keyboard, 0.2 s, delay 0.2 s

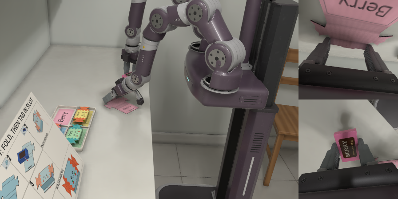R -50 638 1492, -1 100 1, 77 1 -64, 43. L -122 688 1334, -55 69 46, -64 0 -77, 79. Base. Camera 712, 3 46 89, 100 -7 0

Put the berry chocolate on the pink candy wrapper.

R> x3 L> z13
